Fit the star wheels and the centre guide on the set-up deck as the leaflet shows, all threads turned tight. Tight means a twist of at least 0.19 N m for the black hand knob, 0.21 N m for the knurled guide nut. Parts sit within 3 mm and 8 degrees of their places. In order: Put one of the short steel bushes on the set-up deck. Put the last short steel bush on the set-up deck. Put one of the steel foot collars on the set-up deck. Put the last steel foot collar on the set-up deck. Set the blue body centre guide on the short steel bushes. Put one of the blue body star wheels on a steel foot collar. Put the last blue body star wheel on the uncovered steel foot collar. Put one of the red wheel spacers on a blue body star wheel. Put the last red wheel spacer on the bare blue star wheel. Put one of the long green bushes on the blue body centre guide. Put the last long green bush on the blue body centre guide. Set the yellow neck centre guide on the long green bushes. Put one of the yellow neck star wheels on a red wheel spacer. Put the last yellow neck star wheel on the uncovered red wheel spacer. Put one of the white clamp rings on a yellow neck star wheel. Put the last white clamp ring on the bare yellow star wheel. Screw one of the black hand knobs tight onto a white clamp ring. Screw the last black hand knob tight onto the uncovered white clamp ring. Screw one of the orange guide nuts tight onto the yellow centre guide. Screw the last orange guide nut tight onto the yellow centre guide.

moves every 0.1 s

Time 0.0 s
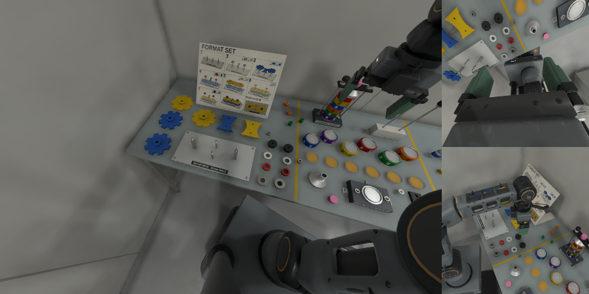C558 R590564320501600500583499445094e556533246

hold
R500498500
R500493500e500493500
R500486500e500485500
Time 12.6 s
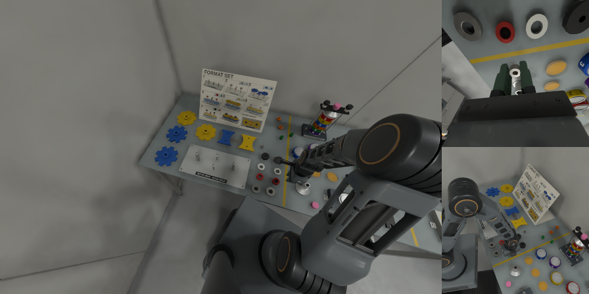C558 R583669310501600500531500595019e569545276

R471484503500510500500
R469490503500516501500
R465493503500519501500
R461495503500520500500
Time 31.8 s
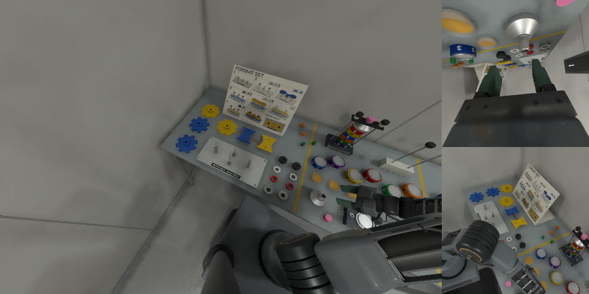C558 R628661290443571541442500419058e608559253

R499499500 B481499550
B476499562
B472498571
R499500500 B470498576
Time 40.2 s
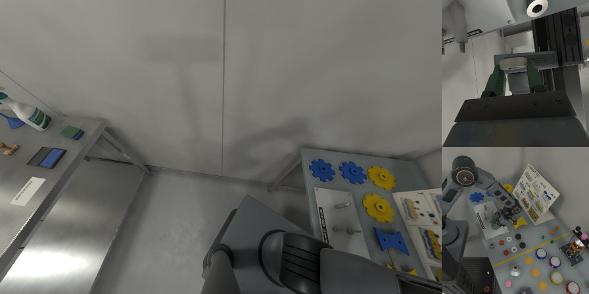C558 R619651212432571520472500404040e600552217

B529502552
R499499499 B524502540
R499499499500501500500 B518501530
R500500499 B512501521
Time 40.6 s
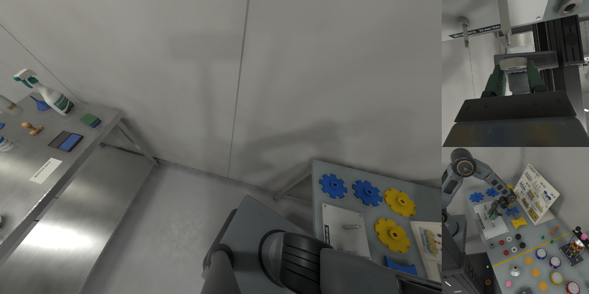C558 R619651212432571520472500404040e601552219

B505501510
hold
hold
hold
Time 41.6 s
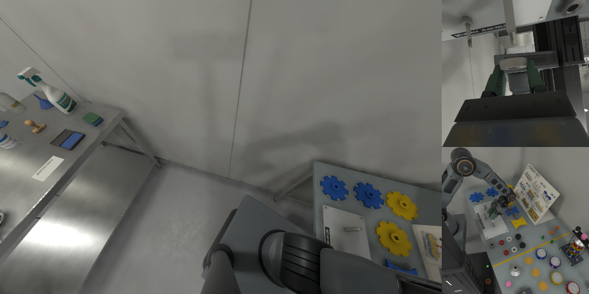C558 R619651212432571520471500404040e602552219

R500506498
R500513497
R500515497
R500513499
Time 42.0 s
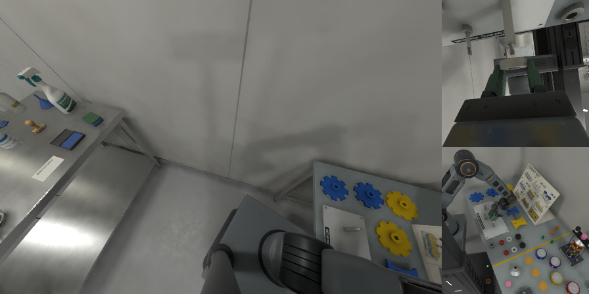C558 R619656211432570521471500404040e604555218

R500511500
R500512500
R500518500
R500525500
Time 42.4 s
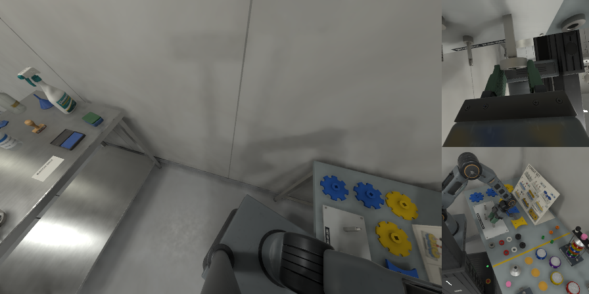C558 R619663211432570521471500404040e607558217

R500528500
R500529500
R500528500
R499526500
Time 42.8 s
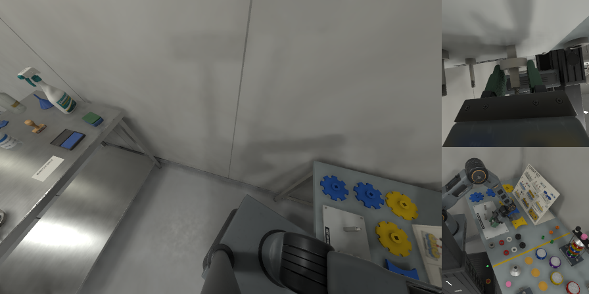C558 R620673211432570521471500404040e613566215

R500519500
R500512500
R500506500
hold
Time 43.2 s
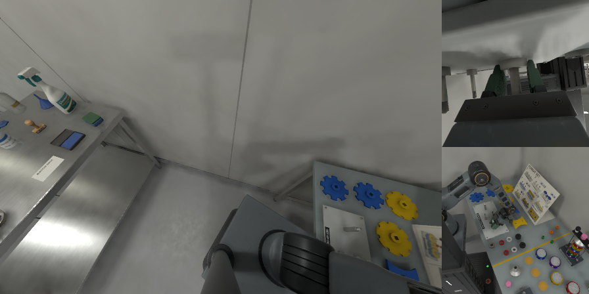C558 R620679211432570520471500404040e616570214

hold
R500501500500500499512
hold
hold
hold
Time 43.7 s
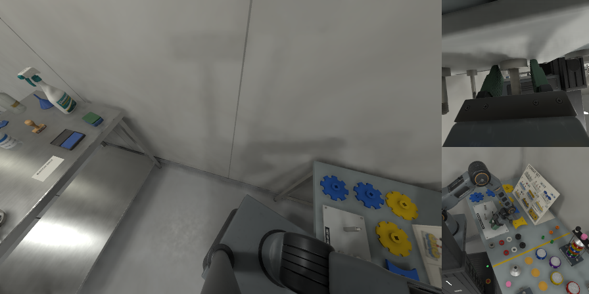C558 R620679211432571520471500404052e616570214

R500500500500500500500
hold
R500494500
R500485500
R500471500
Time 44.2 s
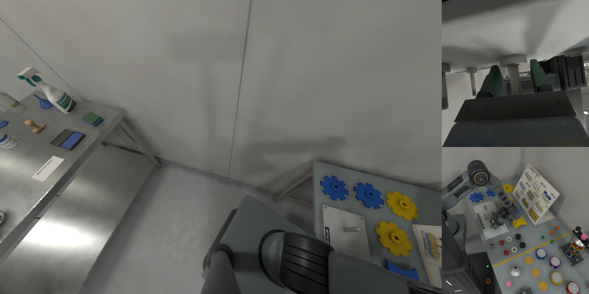C558 R620677211432571520471500404052e614568214

R500457500
R498451498
R494455494
R491469490500503501506
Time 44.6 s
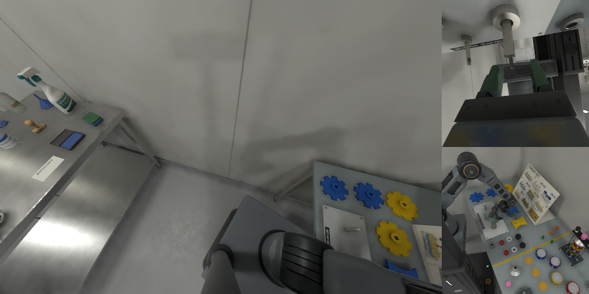C558 R619659210433571520471500404052e605556217

R488485488500508501500
R488497487500513500500
R487501488500517500500
R487502487500519500500
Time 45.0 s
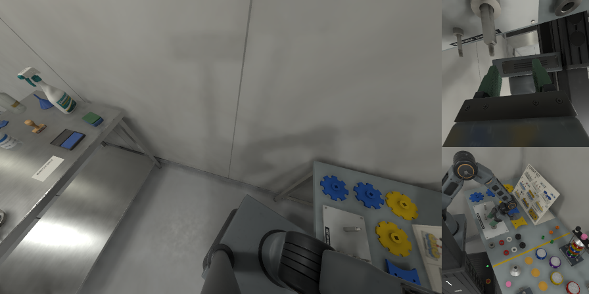C558 R614655206436571529459500409058e600553212

R487503486500519500500
R485503484500519500500
R484504484500519501500
R484504483500519500500
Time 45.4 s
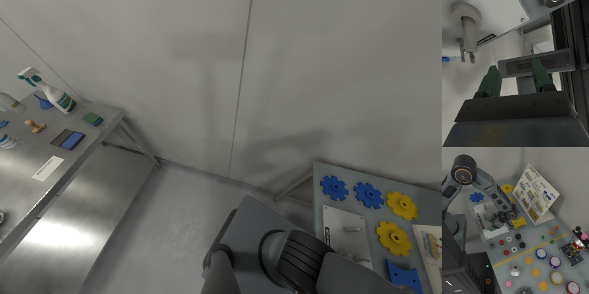C558 R608656200446571546435500424058e594553204

R485505483500519500500
R485505484500519500500
R486505486500519500500
R489505487500519500500
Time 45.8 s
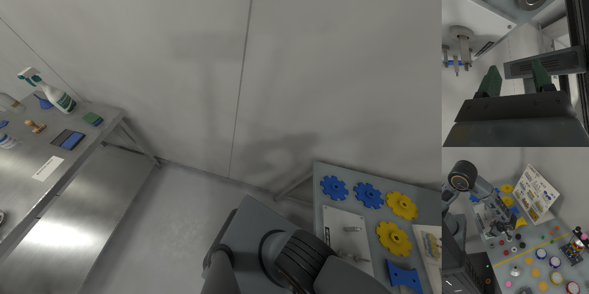C558 R601659192463571560415500448058e588554197

R490506488500518500500
R490511487500513500500
R487520487
R489524489
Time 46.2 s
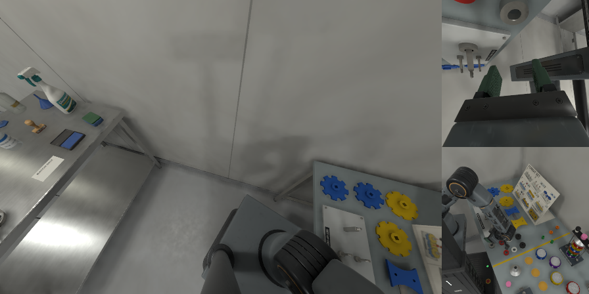C558 R597663187475571566406500465058e584557190

R495522495500500500500
R499514498
R500506500
R500501500
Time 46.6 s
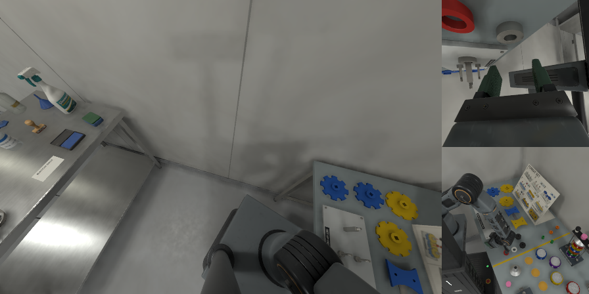C558 R595670185475570567406501465058e585561186

hold
hold
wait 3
R500508500
R500516501
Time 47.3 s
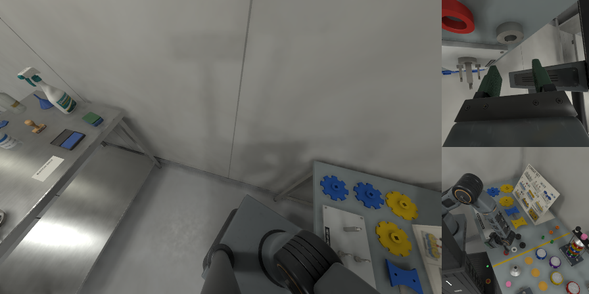C558 R595671185475571566406500465058e586562185

R499523501
R499524500
R500521500499500500500
R500515500
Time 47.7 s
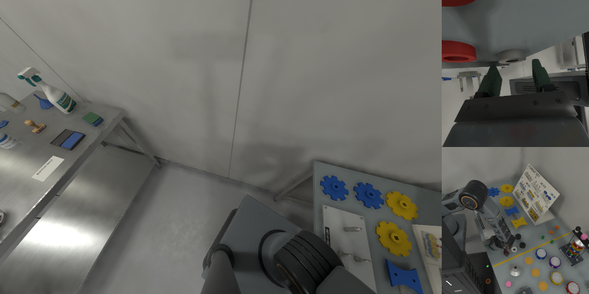C558 R595679186475570567406500465058e588569181

R500508500
hold
hold
R500500500500500500472
hold
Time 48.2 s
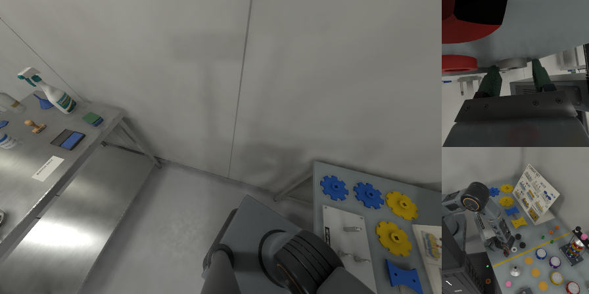C558 R595682186475571566407500465058e589570180

hold
hold
hold
hold
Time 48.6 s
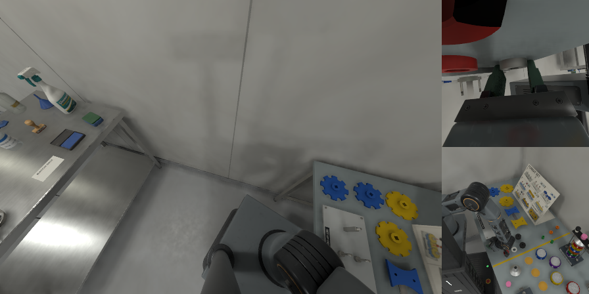C558 R595682186475571566407500465042e589570180

hold
hold
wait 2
R501494500
R501486500
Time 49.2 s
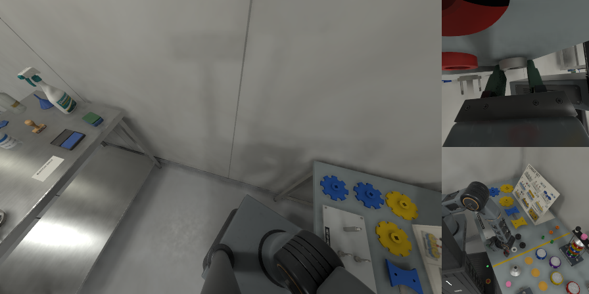C558 R595681186475571566406500465040e589570181

R501471501
R502460503
R507461513500498500500
R513470525501495501500
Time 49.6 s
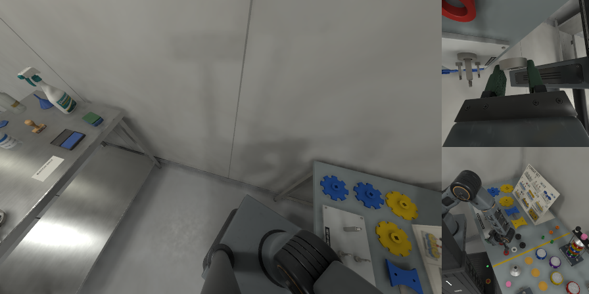C558 R597666189474571565407500463040e586559188

R517479534501489501500
R519484538500484500500
R522488542500482500500
R524491546501482500500
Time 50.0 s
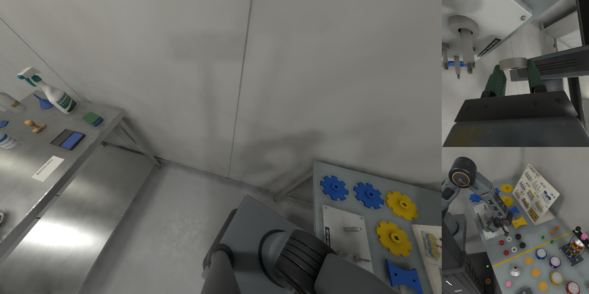C558 R604661203461571559416499446040e592553202

R525492548501482500500
R525492548500483500500
R526492549500483500500
R526493549501483500500
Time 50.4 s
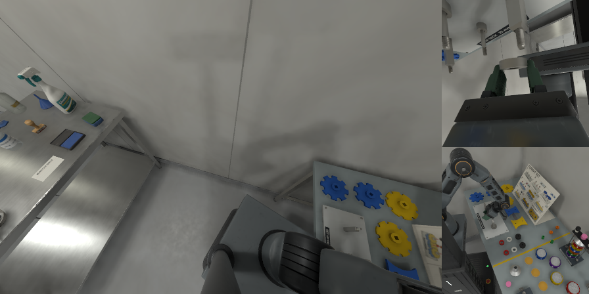C558 R616657226446571545435499424040e599551217

R526493548501483500500
R526493547501483500500
R526493547500482499500
R525494545501482499500
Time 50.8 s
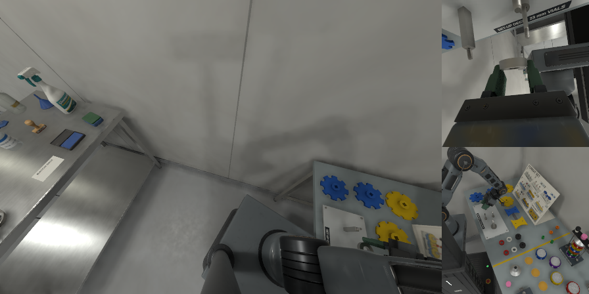C558 R625654243437571532454499411040e605553231

R522497540501484500500
R519500533500488500500
R514504523500493500500
R508507513
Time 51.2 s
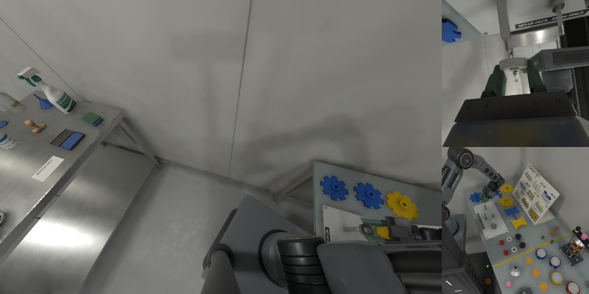C558 R633654257432571520471500404040e609557241

R503505505
hold
R501500500
hold
hold
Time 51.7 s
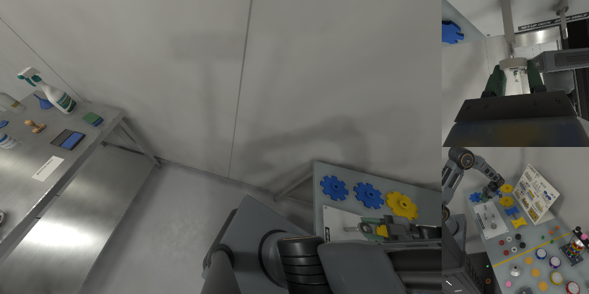C558 R633655258432571521471500404040e611559242

hold
hold
R499504500
R499508500
R499511500
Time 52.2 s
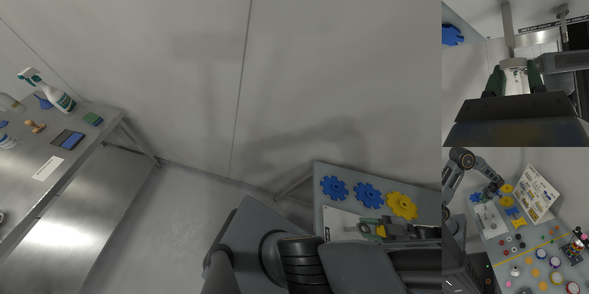C558 R633658258432571521471500404040e611559242

R500512500
R500518500
R500524500
R500529500
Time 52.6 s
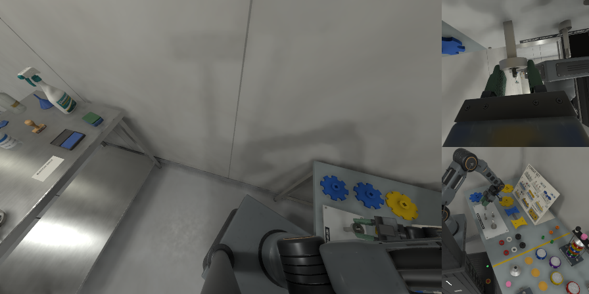C558 R633666258432570521471500404040e615564242

R500529499
R499528499
R500527499
R500521499
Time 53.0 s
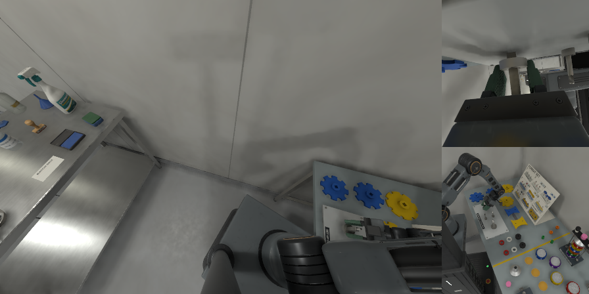C558 R633676258432571521471500404040e620572243

R500513500
R500505500
R500502499
hold
hold
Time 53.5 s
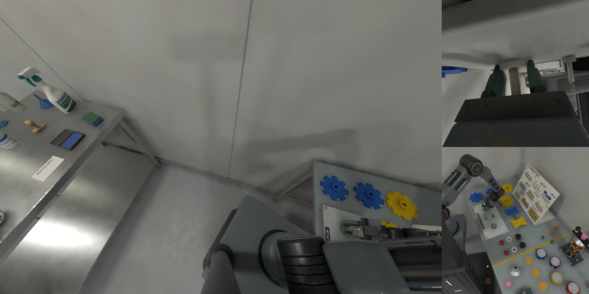C558 R634679258432571521471500404040e621574243

R500502500500500500512
hold
hold
hold
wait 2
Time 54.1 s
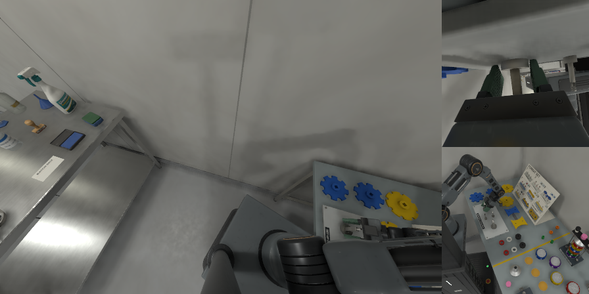C558 R634679258433571521471500404051e621574243

R499496498
R499488498
R500473499
R500459500
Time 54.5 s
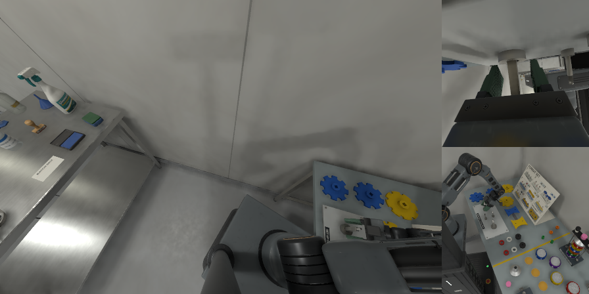C558 R633674258433571521471500404052e619570243

R502452499
R505454496
R510466490500500499517
R515485484499500496500
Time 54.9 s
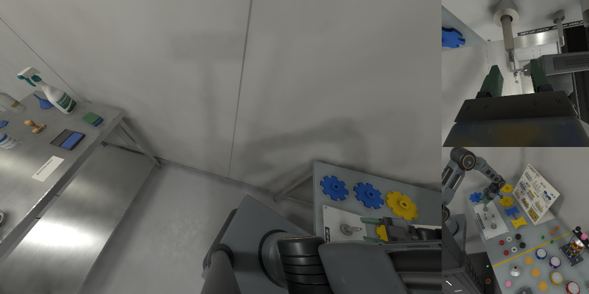C558 R635657256433572521471500404052e612560241

R519499480497500491500
R522506478495500486500
R525508476495500484500
R528510473495500483500
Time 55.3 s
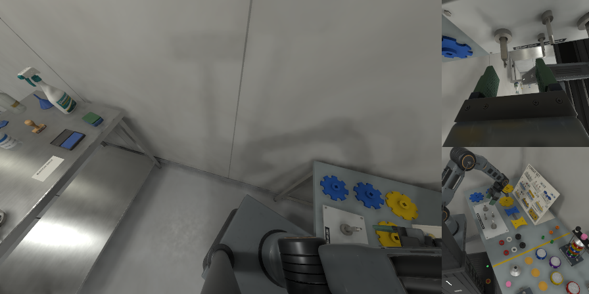C558 R644658247447583516471500404069e611558237

R531512470494500482500
R533512468494500482500
R533512467494500482500
R532512468494500482500
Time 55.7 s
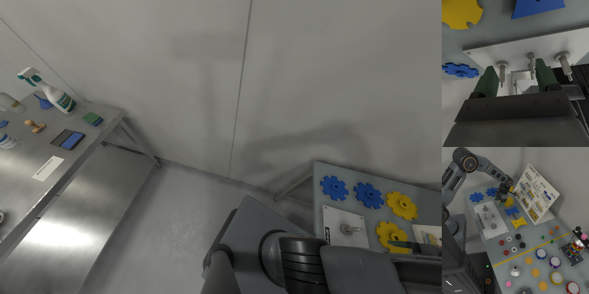C558 R658663234469595510471500404069e611559233

R530512470494500482500
R528511473494500482500
R525511476495500484500
R522511478496500488500
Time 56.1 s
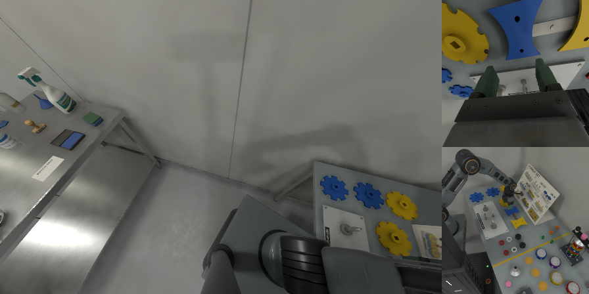C558 R669667223493600502471500404069e612560229

R517511483497500492500
R510512489
R505509495
hold
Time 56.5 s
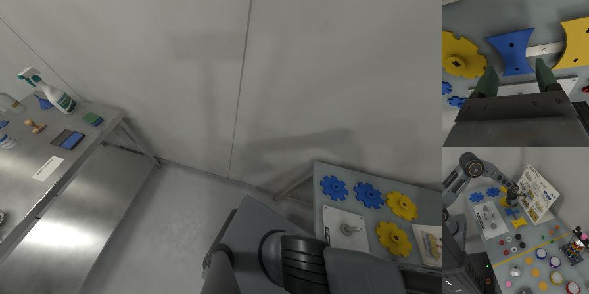C558 R674672218500600500471500404069e614564227

hold
R500500500
hold
hold
R500507501
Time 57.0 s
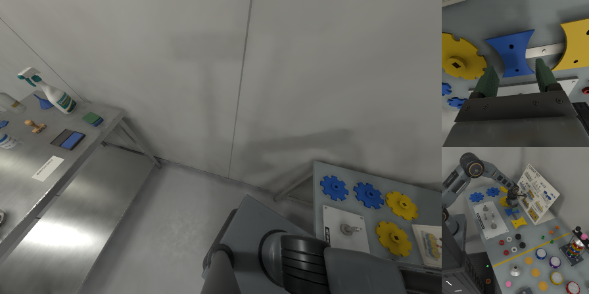C558 R675672217500600500471500404069e614564227

R499515502
R499522502
R499524501
R500520501
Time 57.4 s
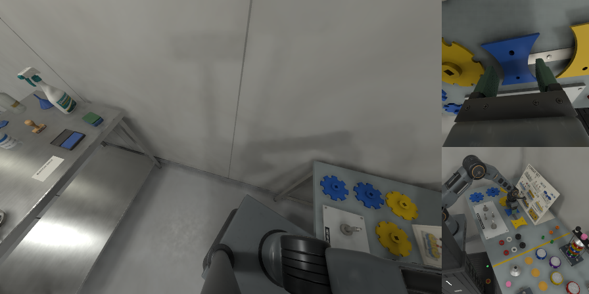C558 R674678218500600500471500404069e618569226

R500515500
hold
R500502500
hold
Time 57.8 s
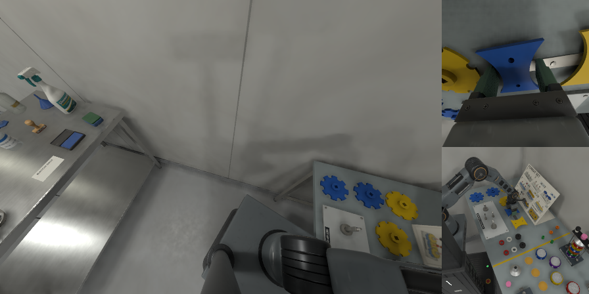C558 R675684218500600500471500404069e619571226

R500500500500500500472
R499500500
hold
hold
hold
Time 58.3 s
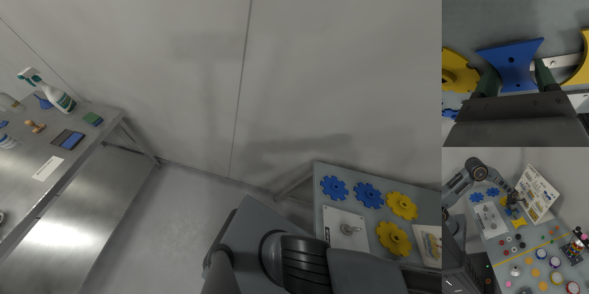C558 R674684218500600500471500404062e619571226

hold
hold
hold
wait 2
R500494500
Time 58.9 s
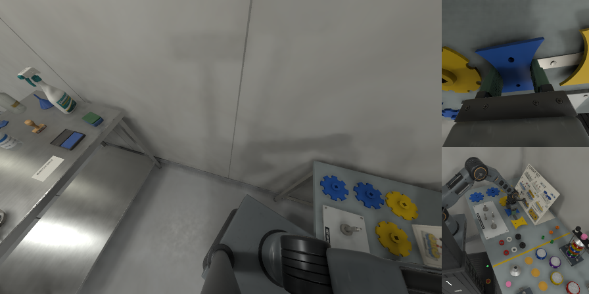C558 R674684218500600500471500404053e619571226

R500487500
R498473501
R493463503
R478464508
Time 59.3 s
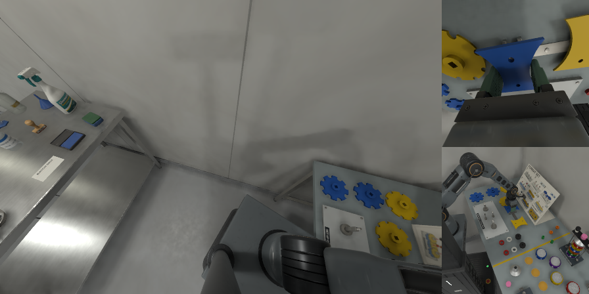C558 R672672219501600500471500404053e615564227

R461473514
R451483518
R448489518
R448492518
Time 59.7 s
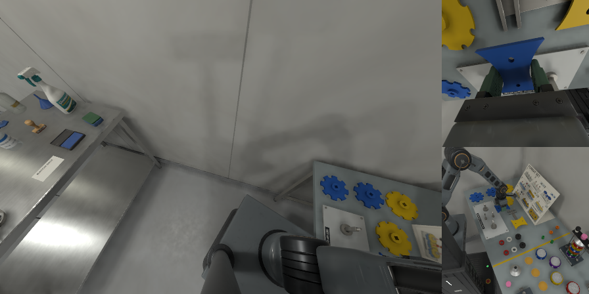C558 R652665226501600500471500404053e602551231

R448493518
R450496518
R455500516
R469504511
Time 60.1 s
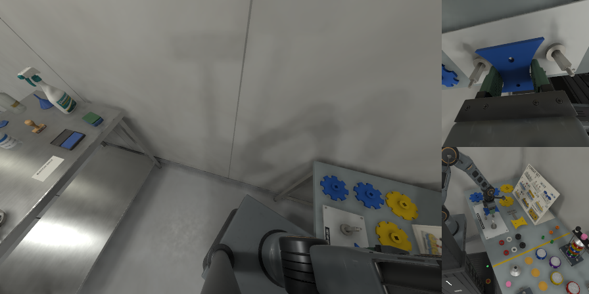C558 R632664233501600500471500404053e590542234

R483506506
R494505502
hold
hold
hold
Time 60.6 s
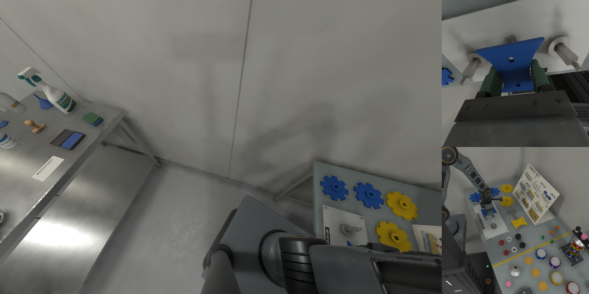C558 R630666234500600500471500404053e590542235

hold
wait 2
R499503501
R499506502
R499509502
